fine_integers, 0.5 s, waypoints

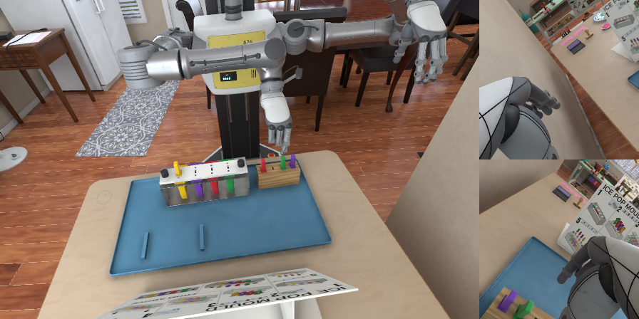R 564 68 906, -1 -1 -100, 100 -1 -1, 35, tips 13 15 134, 16 86 136, 7 47 80, -11 43 71. L 539 406 1086, 0 0 -100, -100 0 0, 104, tips 9 10 133, 25 -112 135, 7 -113 135, -11 -113 131. Base. Camera 1146 -93 1403, -73 5 -68, 12 99 -6
56403,6840,90647,-22307,-22082,208,3503,1276,1516,13414,1643,8614,13559,715,4664,7967,-1085,4345,7092,53921,40617,108561,22204,-22177,-32,10370,877,993,13309,2490,-11245,13485,651,-11257,13531,-1136,-11326,13128,0,0,0

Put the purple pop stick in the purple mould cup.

56265,11037,87152,-22240,-22129,62,3502,1282,1522,13414,1646,8626,13559,716,4671,7941,-1084,4325,7094,53926,40561,108578,22196,-22179,-4,10370,877,989,13310,2491,-11247,13484,651,-11255,13531,-1137,-11326,13128,-5,4,0
